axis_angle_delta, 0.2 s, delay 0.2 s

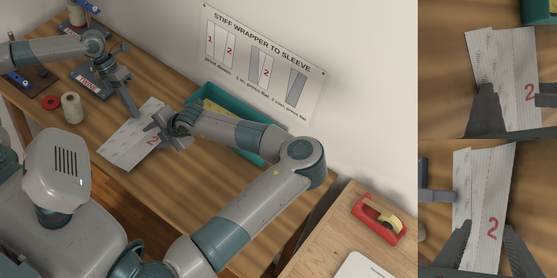R 514 125 34, 6 57 -82, -8 -82 -57, 54. L 560 240 17, -2 -58 -82, -4 -81 58, 0. Base. Camera -210 -500 1340, 51 30 -81, 57 -82 5

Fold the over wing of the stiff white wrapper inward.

right position: 0.6 4.3 3.5; rotation: -0.98 0.18 0.00 6.9; gripper: 5.3
left position: -0.1 0.1 -0.6; rotation: 0.67 0.73 0.12 0.5
base: 0.0 0.0 0.0
